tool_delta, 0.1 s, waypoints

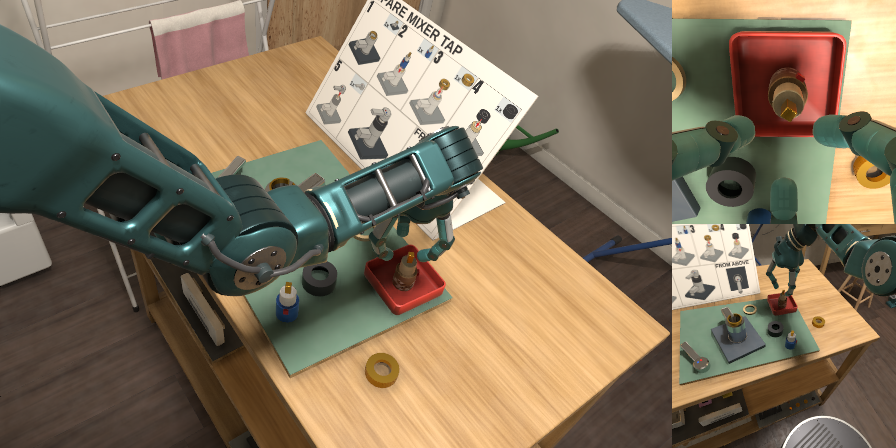R 167 658 574, 1 100 0, 2 0 -100, 44, tips 0 -30 152, 26 15 152, -27 16 152. Base. Camera 778, 7 73 68, 100 -9 0

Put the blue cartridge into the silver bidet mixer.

R457515489500500514502t500499500i501501500m499501500 B501500501
